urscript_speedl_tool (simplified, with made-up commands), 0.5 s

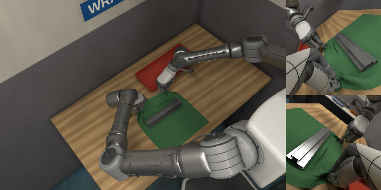R 87 1249 808, -1 100 -1, -79 -2 -62, 0, tips 17 41 134, 18 54 135, 7 48 68, -11 46 60. L -51 1250 693, 1 100 1, -78 2 -62, 0, tips 16 -37 134, 19 -52 135, 7 -48 68, -11 -46 60. Base. Camera 1269, -2 85 53, 100 3 0

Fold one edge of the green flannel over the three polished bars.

right: speedl(in_tool([0.088, -0.003, -0.087, 0.00, 0.00, 0.00]), a=5)
right: rq_move(255)
right: set_thumb([0.000, 0.000, 0.000])
right: set_index([0.000, 0.000, 0.000])
right: set_middle([0.000, 0.000, 0.000])
right: set_ring([0.000, 0.000, 0.000])
left: speedl(in_tool([0.084, 0.004, -0.081, 0.00, 0.00, 0.00]), a=5)
left: rq_move(255)
left: set_thumb([0.000, 0.000, 0.000])
left: set_index([0.000, 0.000, 0.000])
left: set_middle([0.000, 0.000, 0.000])
left: set_ring([0.000, 0.000, 0.000])
set_base([0.000, 0.000, 0.000])
